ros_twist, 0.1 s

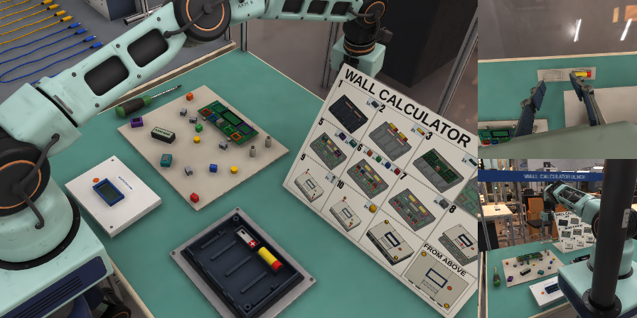R 753 -62 85, 12 -1 -99, 20 -98 3, 61. Base. Camera 14 -519 790, 44 52 -73, 76 -65 0

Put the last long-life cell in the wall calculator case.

twist: {linear: {x: 0.003, y: -0.152, z: -0.005}, angular: {x: 0.08, y: -0.03, z: -0.66}}
gripper: {position: 0.061}
cmd_vel: {linear: {x: 0.000, y: 0.000}, angular: {z: 0.00}}
